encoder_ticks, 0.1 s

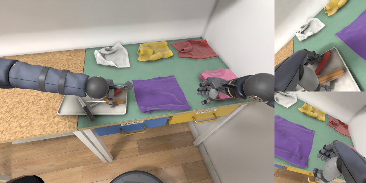R joints 75 73 -85 129 -127 58 -115, 470 -237 892, -1 17 -99, 100 6 0, 30, tips 15 24 124, 21 69 125, 4 69 126, -12 70 122, -28 72 109. L joints 89 44 -113 123 38 -77 104, 486 162 826, 0 0 -100, -98 -20 0, 78, tips 15 0 124, 21 -93 125, 4 -93 126, -13 -93 122, -27 -94 107. Torso joints 638. Base. Head 5 52. Camera 125 6 1343, 61 5 -79, 9 -100 0
2899,2884,1082,3518,602,2703,739,30,15,24,124,21,69,125,4,69,126,-12,70,122,-28,72,109,3064,2550,761,3452,2481,1176,3235,78,15,0,124,21,-93,125,4,-93,126,-13,-93,122,-27,-94,107,638,0,0,2048,2104,2639

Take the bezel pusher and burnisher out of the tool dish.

2899,2884,1082,3517,602,2703,739,30,15,24,124,22,70,126,4,69,126,-12,70,122,-28,72,109,3055,2546,759,3446,2471,1179,3238,78,15,0,124,21,-93,125,4,-93,126,-13,-94,122,-27,-95,107,639,0,0,2048,2104,2639
